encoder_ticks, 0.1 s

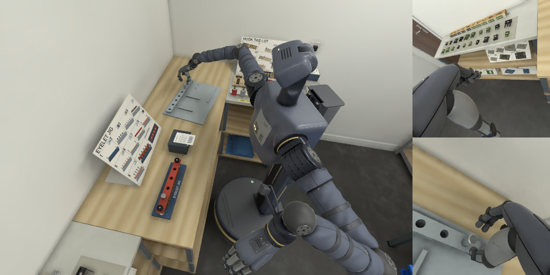R joints 69 96 -94 67 97 -31 8, 383 -771 94, 0 0 -100, 81 -59 0, 36, tips 15 21 124, 24 73 126, 7 72 125, -10 41 66, -21 39 59. L joints 126 111 -89 136 -98 94 -144, 327 442 316, 0 0 -100, -97 -26 0, 96, tips 15 12 123, 21 -106 124, 4 -106 125, -13 -107 122, -28 -104 102. Torso joints 697. Base. Camera 475 560 990, -13 -64 -76, -98 17 2
2831,3143,976,2815,3154,1694,2140,36,15,21,124,24,73,126,7,72,125,-10,41,66,-21,39,59,3478,3312,1032,3591,936,3117,412,96,15,12,123,21,-106,124,4,-106,125,-13,-107,122,-28,-104,102,697,0,0,2048

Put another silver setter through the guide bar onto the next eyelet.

2813,3127,950,2798,3184,1734,2129,37,15,21,124,24,73,126,7,73,125,-10,40,65,-21,39,60,3478,3312,1032,3591,936,3117,411,96,15,12,123,21,-106,124,4,-106,125,-13,-107,122,-28,-104,102,697,0,0,2048
